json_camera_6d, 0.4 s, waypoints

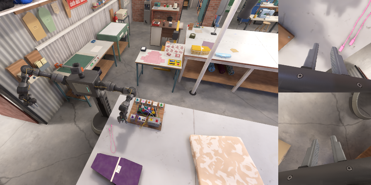R -1263 175 1485, 1 67 75, 84 -42 36, 27. L -222 366 1508, -23 66 72, -89 16 -43, 27. Base. Camera 2391, -1 -66 -75
{"right": {"position": [-1.263, 0.175, 1.485], "rotation": [-0.548, -0.618, 0.563, 0.836, -0.417, 0.356], "gripper": 0.027}, "left": {"position": [-0.222, 0.366, 1.508], "rotation": [0.403, 0.737, -0.543, -0.886, 0.163, -0.435], "gripper": 0.027}, "base": [0.000, 0.000, 0.000]}

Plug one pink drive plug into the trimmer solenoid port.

{"right": {"position": [-1.263, 0.175, 1.485], "rotation": [-0.548, -0.618, 0.563, 0.836, -0.417, 0.356], "gripper": 0.027}, "left": {"position": [-0.302, 0.387, 1.521], "rotation": [0.241, 0.936, -0.256, -0.943, 0.163, -0.291], "gripper": 0.027}, "base": [0.000, 0.000, 0.000]}
